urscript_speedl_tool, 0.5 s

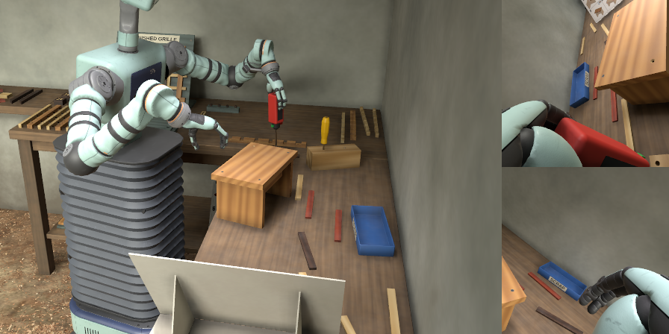R -97 559 1379, 15 93 34, 99 -16 0, 53, tips 13 7 105, 18 72 106, 4 72 105. L 103 639 1964, 9 99 4, -46 1 89, 36, tips 22 -14 105, 16 -64 106, 3 -61 105. Base. Camera 893, 1 41 91, 100 -2 0

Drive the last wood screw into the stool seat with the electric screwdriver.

speedl(in_tool([-0.001, 0.000, 0.000, 0.00, 0.00, 0.00]), a=5) # right
rq_move(87) # right
set_thumb([0.000, 0.000, 0.000]) # right
set_index([0.000, 0.000, 0.000]) # right
set_middle([0.000, 0.000, 0.000]) # right
speedl(in_tool([0.003, 0.002, 0.027, 0.00, 0.00, 0.00]), a=5) # left
rq_move(191) # left
set_thumb([0.000, 0.000, 0.000]) # left
set_index([0.000, 0.000, 0.000]) # left
set_middle([0.000, 0.000, 0.000]) # left
set_base([0.000, 0.000, 0.000])
